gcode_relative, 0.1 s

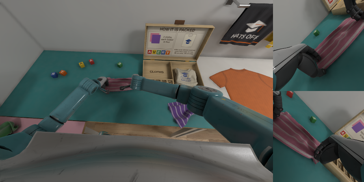R 505 35 810, 2 1 -100, 100 6 2, 0, tips 16 43 122, 21 56 124, 4 54 123. L 484 243 796, 3 0 -100, -100 0 -3, 37, tips 15 -21 125, 21 -72 125, 4 -72 125. Base. Head 3 60. Camera 111 4 1419, 50 3 -87, 6 -100 0

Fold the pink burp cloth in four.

T1 G91 G1 X0.0 Y0.0 Z0.0 A0.0 B0.0 C0.0 S0.3
T2 G91 G1 X-0.1 Y0.0 Z-1.9 A0.0 B0.0 C0.0 S36.5
